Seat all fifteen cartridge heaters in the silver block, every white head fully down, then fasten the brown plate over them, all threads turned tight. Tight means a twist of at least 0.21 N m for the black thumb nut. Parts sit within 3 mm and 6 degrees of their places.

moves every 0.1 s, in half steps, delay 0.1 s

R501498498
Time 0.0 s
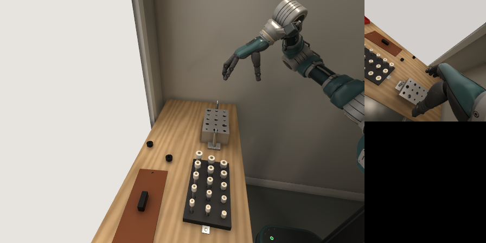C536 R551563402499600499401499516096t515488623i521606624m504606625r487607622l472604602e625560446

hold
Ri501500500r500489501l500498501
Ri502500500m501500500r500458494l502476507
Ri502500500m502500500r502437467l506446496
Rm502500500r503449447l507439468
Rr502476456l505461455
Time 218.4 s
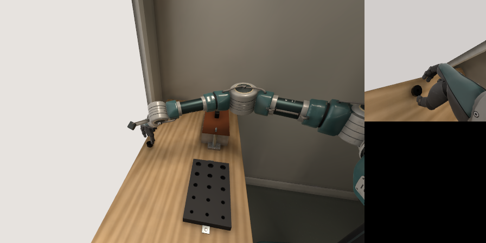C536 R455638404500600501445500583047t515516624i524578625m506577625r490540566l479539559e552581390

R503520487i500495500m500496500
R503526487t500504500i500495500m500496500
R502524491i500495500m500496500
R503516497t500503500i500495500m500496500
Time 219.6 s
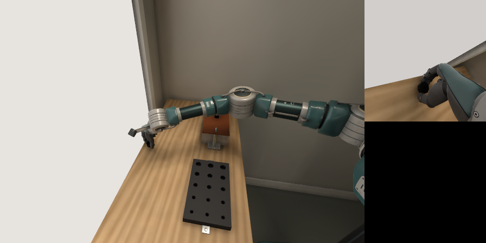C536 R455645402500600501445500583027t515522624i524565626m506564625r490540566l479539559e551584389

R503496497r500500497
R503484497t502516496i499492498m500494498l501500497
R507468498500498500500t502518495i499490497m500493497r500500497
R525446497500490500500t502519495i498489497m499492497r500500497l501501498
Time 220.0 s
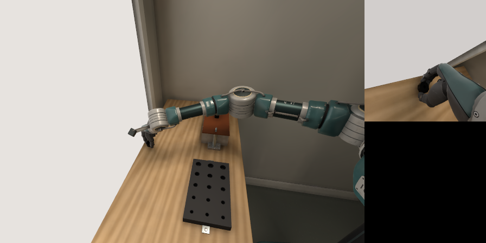C536 R454644402500600501445500583023t515525624i524564625m506564625r490540563l479539557e551583389

R547432497500482500500t502520495i498488497m499491497l501500498
R573430495499480502500t502522494i498487496m499490497r500500497l500500498
R593440496498478499500t502525492i498486495m500490496l500500498
R603448493498478499500t503527491i498484494m500488495r500501497l500500498
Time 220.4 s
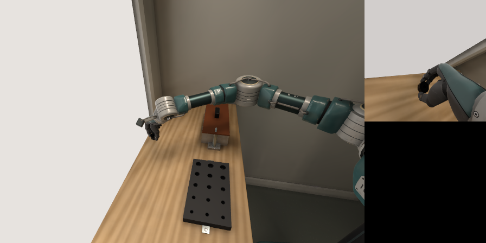C536 R463631402500600501436499577022t515526624i524564626m506563625r490540560l479539554e561576402

R606456493498476499500l500501498
R607460492498474499500e593484560
R606458493498474499500r499501499
R606458493500474497500
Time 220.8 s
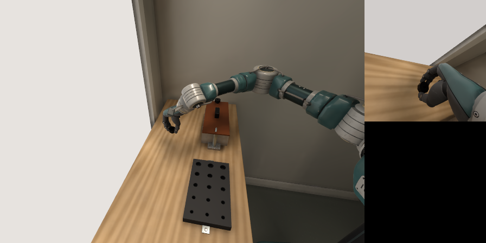C536 R488620401499600500422499562022t514526624i525563625m506562625r490541557l479540552e587572421

R607460494500474497500t504528490r500501499l500501499
R609460493498474499500
R606458493498476499500
R600460494498480499500r499501499
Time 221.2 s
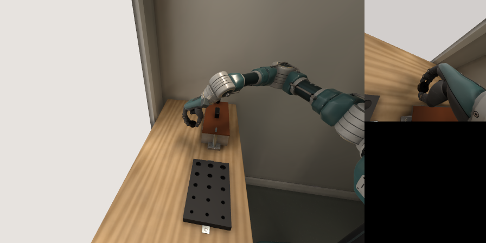C536 R512612400499600501412499547022t515526624i525563625m506562625r490542556l478541551e609573427

R593466493500484497500
R575480494500486497500
R552492496498488499500
R528504497
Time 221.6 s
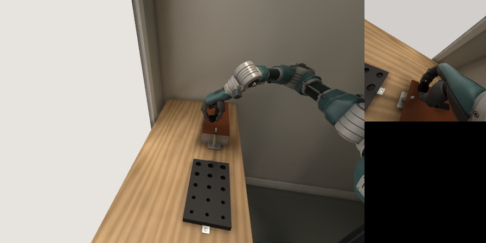C536 R528606399500600501407499537022t515526624i525563625m506562625r490542556l478541551e622575429

R510512498500496500500
R503510497
hold
R501498498
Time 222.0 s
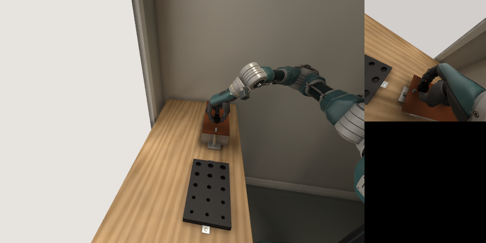C536 R531608399500600500406500533022t515526624i525563625m506562625r489542556l478541551e626577429

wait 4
R503500497
R503502497
R504506495
R504508495
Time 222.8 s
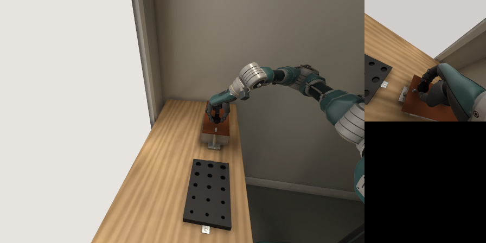C536 R531608399500600500406500533022t515526624i525563625m506562625r489542556l478541551e626577429

R502508494
R502508494
R502508494t505527490i496484494r500501500
R504508495
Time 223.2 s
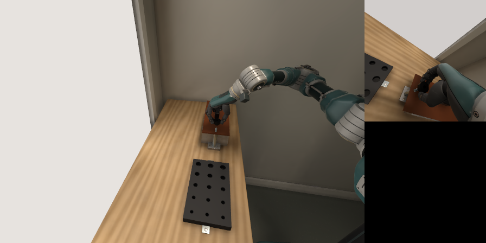C536 R532610398500600500406500533022t515526624i525563625m506562625r489542556l478541551e627577429

R504508495
R504506495
R503506497
R503508497
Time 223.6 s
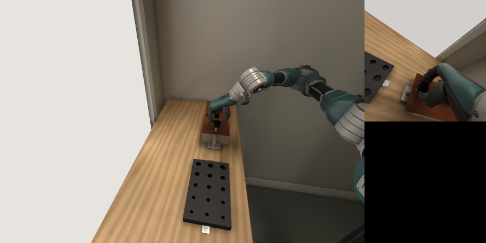C536 R532612398500600500406500534022t517526624i523564625m506562625r490543556l478541551e627577429

R501510498t501527491m500490495
R500508500
R502508501
R503508500
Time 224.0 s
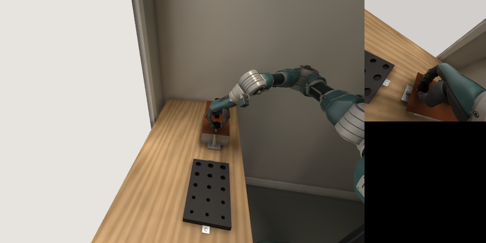C536 R532614398500600500406500533022t517526624i523564625m506562624r490543556l478541551e627577429

R501508498
R503508497
R503508497
R503508497
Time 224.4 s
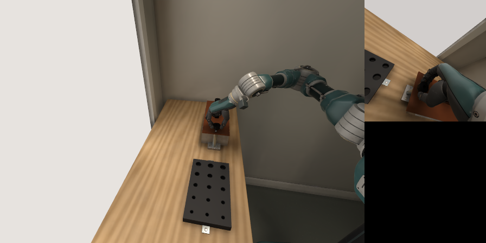C536 R532616398500600500406500534022t516526624i523564625m506562624r490543556l478541551e628577429

R503508497
hold
hold
Rt501527491m499490496
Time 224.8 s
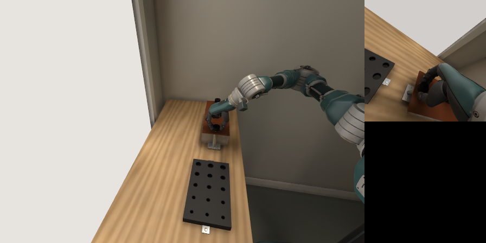C536 R532618398500600500406499534022t516526624i523564625m506562624r490543556l478541551e628577429

hold
R499500494t500521494i499487496m500492497
R482500488t500507499i500496499m501497499
R461502481t501500500i500501500m501500500
R448502489500500500500t503501499i500504500m500502500
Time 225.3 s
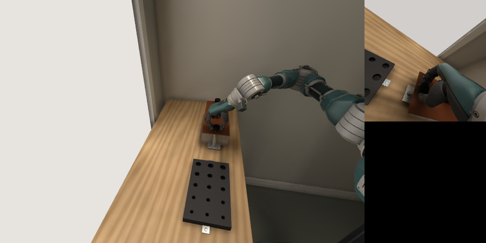C536 R530618397500600500406500534025t512521625i523561625m506562624r490543556l478541551e626577429

R448502504t504505499i500506501m500504500
R465502528t500506499i500504500m500504500
R486500540t497502499i500506500m500507500r500499501l500499501
R511500540t495499500i500507500m500508501r500500503l501498503
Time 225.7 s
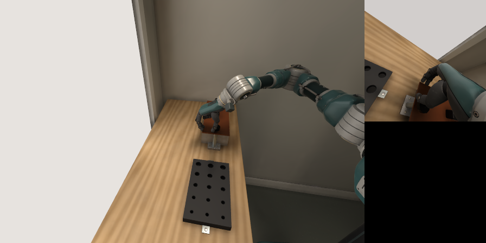C536 R521618398500600500406500534030t521521624i523567625m507565624r490543556l478541551e618576428

R530500532t492496500r500499504l501498505
R545502514t490491501r501497505
R549502491t491486502r500498506
R534502468t496485502m500501500l500500502
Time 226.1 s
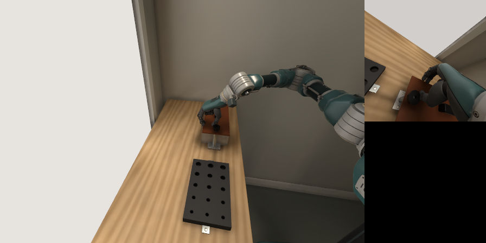C536 R527618405500600500406500534031t512527623i523573625m507572625r490541561l479539556e625577429

R511500458t499490501r500501503
R489500460t503500500r500500502l500500502
R474500471t505504500
R466500491t505507500l500500502
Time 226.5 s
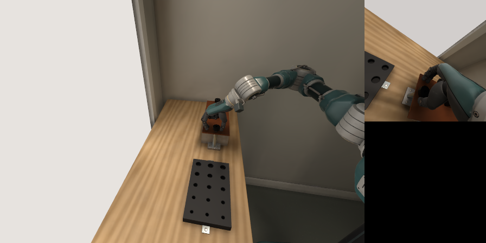C536 R528619397500600501406500534045t510513624i523573625m507573625r490540565l478539558e624577429

R464498507t505510500
R471498526t502513499
R486500540t498513499
R510500542t495510498l501500500
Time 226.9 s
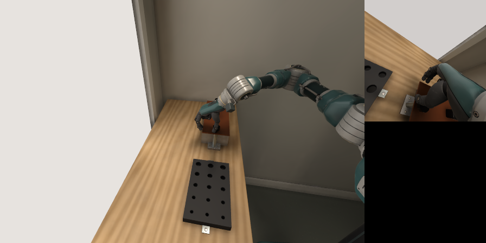C536 R521618399500600500406500534035t522523624i523573625m507573625r490540566l478539559e618576428

R531502535t492504499
R543502514t491497500
R546502491t492491502
R534500471t496488502
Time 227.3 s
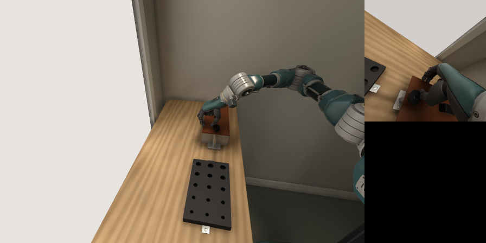C536 R528619404500600500406500534027t512531622i523573625m507573625r490540566l479539559e626577429

R516500459t500487502
R493500458t504489501
R475500464t508493501
R464500484t510499501
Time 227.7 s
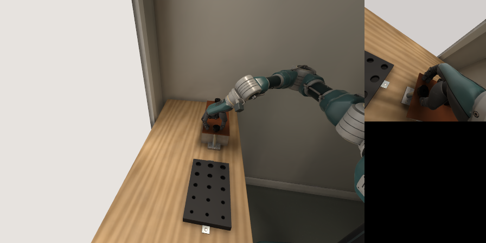C536 R528619397500600501406500534046t509512624i523573625m507573625r490540566l479539559e622577429

R459500506t509506501
R470500527t505510500
R487500538t501512500
R511500540t496511499
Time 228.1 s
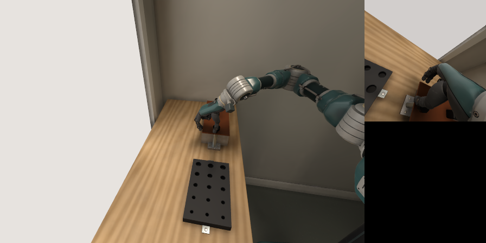C536 R521619398500600500406500534044t523514625i523573625m507573625r490540566l479539559e618577428

R531500535t493507499
R545502518t491500500
R549504496t488491502e541508500
R538504472t490484503e521508499
